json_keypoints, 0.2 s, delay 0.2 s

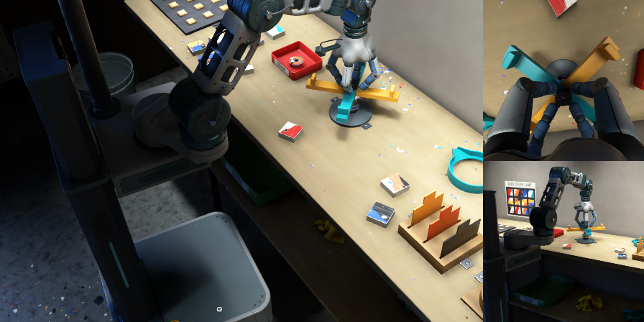R 573 -82 930, 1 0 -100, 72 69 1, 40, tips 0 -29 157, 29 0 157, 0 29 158, -30 0 157. Base. Camera -104 -1188 1961, 21 67 -71, 92 -38 -9
{"arm": {"points": [572.7, -82.3, 1050.1, 551.9, -102.7, 929.9, 595.1, -61.3, 930.3], "thumb": [0.0, -29.4, 157.2], "index": [29.4, 0.0, 157.2], "middle": [0.0, 29.5, 157.7], "ring": [-29.5, 0.0, 157.2]}, "base": [0.0, 0.0, 0.000]}

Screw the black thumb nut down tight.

{"arm": {"points": [572.6, -82.3, 1051.1, 560.1, -91.5, 931.0, 586.6, -72.8, 931.2], "thumb": [0.0, -19.5, 156.1], "index": [18.1, 0.0, 154.9], "middle": [0.0, 16.5, 155.5], "ring": [-18.7, 0.0, 155.7]}}
